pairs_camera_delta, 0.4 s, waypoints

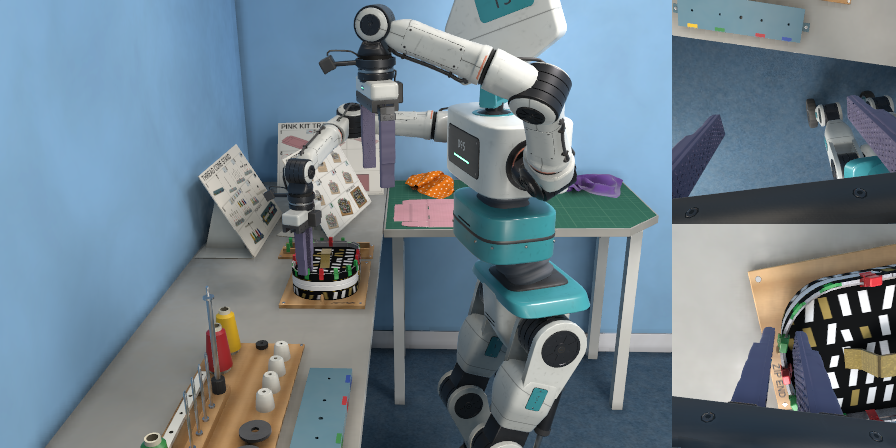R -78 114 1745, 4 94 34, 41 -32 85, 20. L 76 -98 1236, 4 94 34, -18 -32 93, 128. Base. Camera 790, -4 -94 -34

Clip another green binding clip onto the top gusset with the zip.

R: position x=-1 y=-9 z=+0 rotation rx=+0.1 ry=-0.7 rz=-0.6 grip=+1 | L: position x=+0 y=+0 z=+0 | base forward=+0 left=+0 turn_left=+0.0
